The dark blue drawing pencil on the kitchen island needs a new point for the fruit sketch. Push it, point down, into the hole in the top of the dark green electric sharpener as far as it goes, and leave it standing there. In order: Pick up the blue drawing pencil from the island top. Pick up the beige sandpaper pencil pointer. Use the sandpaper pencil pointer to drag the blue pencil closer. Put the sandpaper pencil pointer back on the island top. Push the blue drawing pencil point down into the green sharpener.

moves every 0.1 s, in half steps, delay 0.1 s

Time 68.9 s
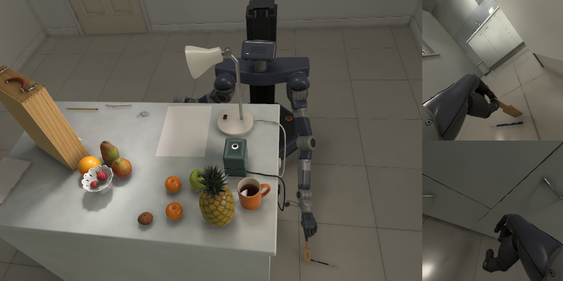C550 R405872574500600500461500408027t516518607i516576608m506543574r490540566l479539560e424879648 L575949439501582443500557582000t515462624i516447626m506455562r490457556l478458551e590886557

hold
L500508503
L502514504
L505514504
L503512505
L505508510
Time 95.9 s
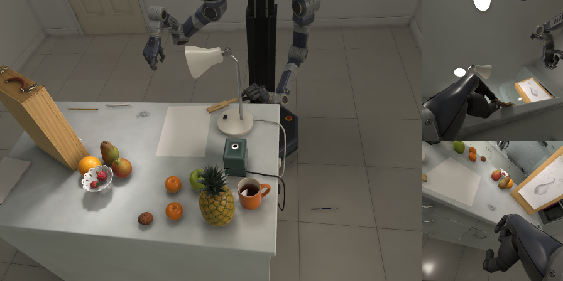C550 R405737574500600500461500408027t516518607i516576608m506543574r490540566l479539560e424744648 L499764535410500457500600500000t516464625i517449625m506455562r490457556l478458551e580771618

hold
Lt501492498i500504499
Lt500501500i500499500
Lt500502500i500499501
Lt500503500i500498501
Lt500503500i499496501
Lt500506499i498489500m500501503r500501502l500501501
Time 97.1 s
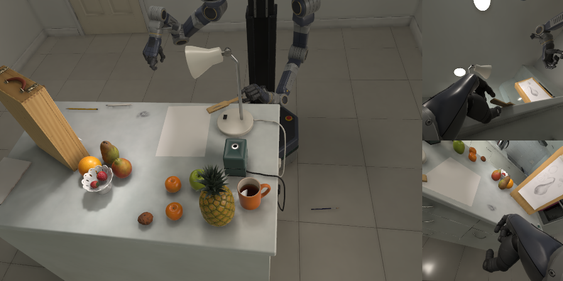C550 R405737574500600500461500408027t516518607i516576608m506543574r490540566l479539560e424744648 L499764535410501457500600500013t515473625i515434625m506457571r490459561l479461557e580771618

L503500503l500500502
Lm500500502r500500502
L502502501r500500502
L499502504
L498500509r500501501e489498509
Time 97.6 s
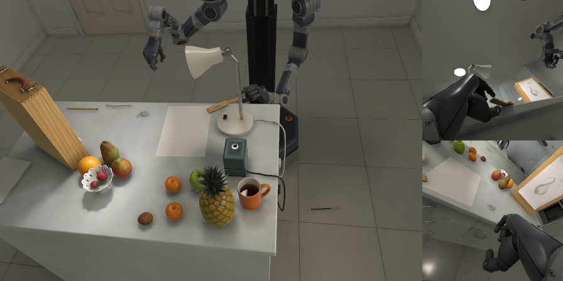C550 R405737574500600500461500408027t516518607i516576608m506543574r490540566l479539560e424744648 L499764535410501457500600500012t515472625i515434625m506457574r490459565l478461559e580771618

L494496516500498497500
L493494523504498493500
L495498524507498485500
L499502523510496479500
L501506517512496476500
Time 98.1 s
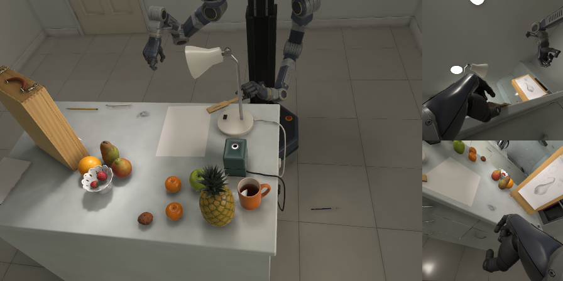C550 R405737574500600500461500408027t516518607i516576608m506543574r490540566l479539560e424744648 L498765540411512456511599505012t515472625i515434625m506457574r490460566l478461559e573768630

L503510508514496475500
L506510502512496476500
L506508500511496478500
L507502495511496481500
L511498491509496484500
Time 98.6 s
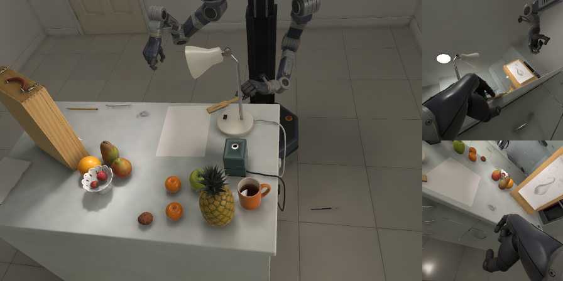C550 R405737574500600500461500408027t516518607i516576608m506543574r490540566l479539560e424744648 L498768541418534455530594516012t515472625i515434625m506457574r490460566l478461559e573766636

L512496486505498491500
L513496485e498504490
L513498482
L511500481
L510500482
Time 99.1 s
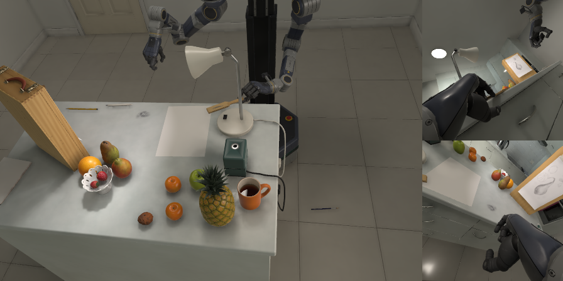C550 R405737574500600500461500408027t516518607i516576608m506543574r490540566l479539560e424744648 L501768536420541455535591520012t515472625i515434625m506457574r490460566l478461559e573767635

L510498482
L509498484
L509500487
L506500490
L505498491
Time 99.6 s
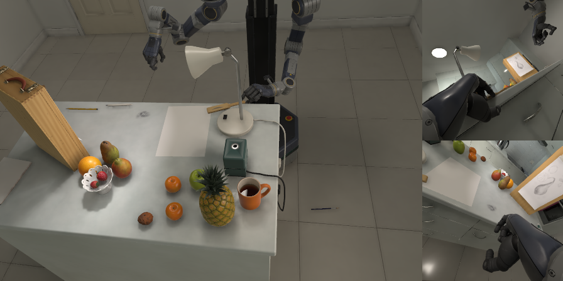C550 R405737574500600500461500408027t516518607i516576608m506543574r490540566l479539560e424744648 L503768531420540455535591520012t515472625i515434625m506457574r490460566l478461559e575769630

L504498495
hold
L506498505
L511496512
L517492520
